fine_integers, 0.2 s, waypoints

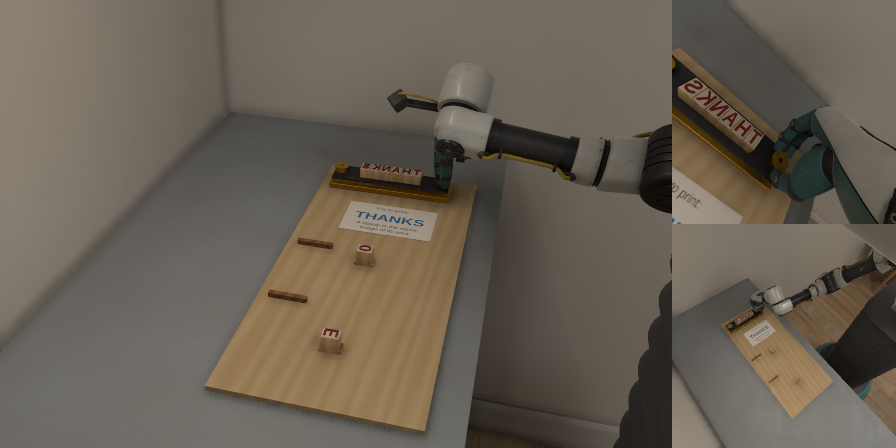R 427 -546 45, 1 1 -100, 13 -99 -1, 19, tips 13 30 123, 23 64 125, 6 63 124, -9 40 62, -21 39 56. Base. Camera 335 596 654, 20 -82 -53, -97 -25 1
42668,-54597,4477,-31258,-2087,-111,1891,1289,2957,12347,2337,6394,12469,639,6302,12426,-941,4006,6215,-2063,3908,5620,0,0,0

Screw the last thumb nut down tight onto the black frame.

42813,-54649,4513,-30868,5675,53,391,1627,3960,12132,2276,6111,12408,638,6177,12392,-992,4008,5944,-2023,3909,5398,-1,-19,0
